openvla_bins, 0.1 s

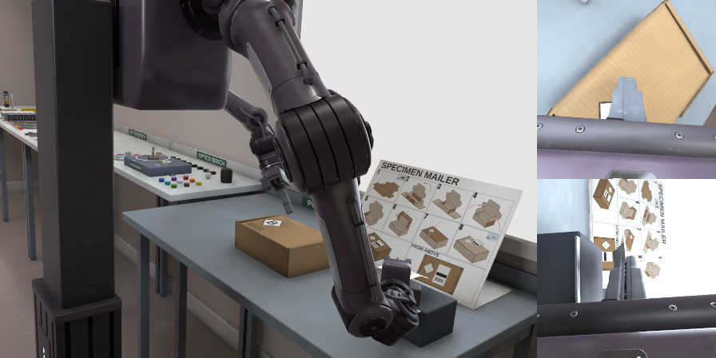R 249 184 946, 29 -14 95, 7 -98 -17, 0. L 59 87 1387, 36 91 -22, -21 -15 -97, 0. Base. Camera 505, 6 -97 -22

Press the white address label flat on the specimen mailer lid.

118 121 141 128 128 128 0 128 128 128 128 128 128 0 128 128 128
